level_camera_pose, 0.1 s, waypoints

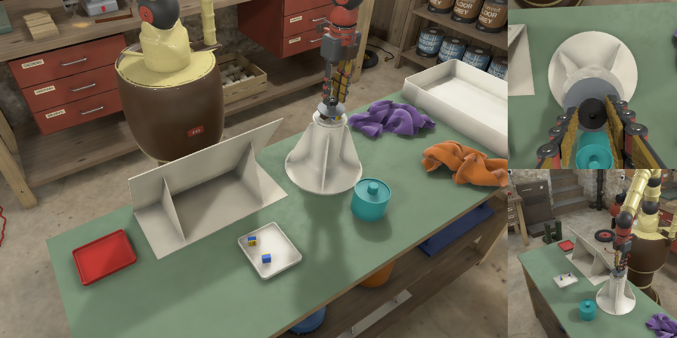R 209 584 916, 0 100 -1, 85 0 53, 31. Camera 1637, -1 68 73, 100 2 0
R552646479500600499585500553031

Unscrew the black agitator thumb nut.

R552646479500600500568500573000
